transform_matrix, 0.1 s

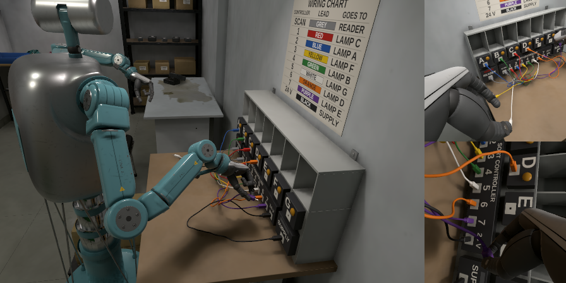R 385 -486 149, 12 -66 -74, 98 18 0, 2, tips 15 34 124, 16 57 125, 6 45 63. L 360 197 289, -23 -46 -86, -83 56 -8, 16, tips 15 -25 124, 16 -68 125, 6 -43 74. Base. Camera -150 -930 692, 57 69 -46, 78 -62 3
right matrix: -0.133 0.984 0.117 0.385 0.726 0.177 -0.664 -0.486 -0.674 -0.003 -0.738 0.149; gripper: 0.002; thumb: 0.015 0.034 0.124; index: 0.016 0.057 0.125; middle: 0.006 0.045 0.063
left matrix: -0.516 -0.826 -0.227 0.360 -0.693 0.558 -0.456 0.197 0.503 -0.078 -0.860 0.289; gripper: 0.016; thumb: 0.015 -0.025 0.124; index: 0.016 -0.068 0.125; middle: 0.006 -0.043 0.074
base: 0.000 0.000 0.000

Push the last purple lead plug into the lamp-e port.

right matrix: -0.328 0.896 0.300 0.407 0.667 0.444 -0.598 -0.467 -0.669 0.004 -0.743 0.164; gripper: 0.000; thumb: 0.017 0.049 0.119; index: 0.019 0.042 0.120
left matrix: -0.516 -0.826 -0.227 0.360 -0.693 0.559 -0.455 0.197 0.503 -0.078 -0.861 0.289; thumb: 0.015 -0.024 0.124; index: 0.015 -0.068 0.125
